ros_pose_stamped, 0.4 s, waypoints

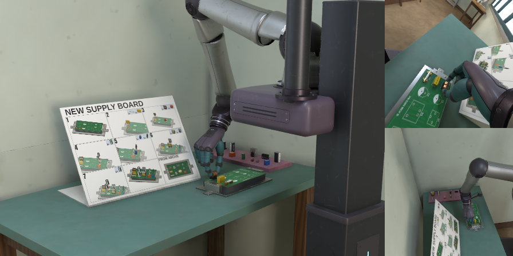R 412 -7 56, -6 -6 -100, -17 98 -5, 11, tips 16 28 125, 16 63 125, 7 44 68, -10 41 61, -21 41 55. Base. Camera -822 1010 513, 78 -59 -20, -60 -80 0
pose: {position: {x: 0.4116, y: -0.0070, z: 0.0557}, orientation: {x: 0.084, y: -0.996, z: 0.027, w: 0.032}}
gripper: {position: 0.0107}
thumb: {thumb_x: 0.0155, thumb_y: 0.0281, thumb_z: 0.1246}
index: {index_x: 0.0155, index_y: 0.0634, index_z: 0.1253}
middle: {middle_x: 0.0068, middle_y: 0.0442, middle_z: 0.0683}
ring: {ring_x: -0.0103, ring_y: 0.0411, ring_z: 0.0606}
little: {little_x: -0.0212, little_y: 0.0406, little_z: 0.0549}
base: {forward: 0.0000, left: 0.0000, turn_left: 0.000}

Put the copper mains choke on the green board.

pose: {position: {x: 0.4132, y: -0.0045, z: 0.0526}, orientation: {x: 0.084, y: -0.996, z: 0.027, w: 0.032}}
gripper: {position: 0.0000}
thumb: {thumb_x: 0.0151, thumb_y: 0.0340, thumb_z: 0.1235}
index: {index_x: 0.0161, index_y: 0.0589, index_z: 0.1242}
middle: {middle_x: 0.0067, middle_y: 0.0438, middle_z: 0.0687}
ring: {ring_x: -0.0101, ring_y: 0.0408, ring_z: 0.0608}
little: {little_x: -0.0206, little_y: 0.0406, little_z: 0.0547}
base: {forward: 0.0000, left: -0.0001, turn_left: 0.000}
